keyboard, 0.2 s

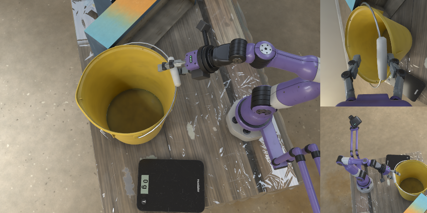R 20 763 384, -72 68 12, 69 70 15, 55. Camera 1075, -1 94 34, 100 1 0

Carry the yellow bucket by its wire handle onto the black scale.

> a6 r22 s2 k1 q1 j2 x35
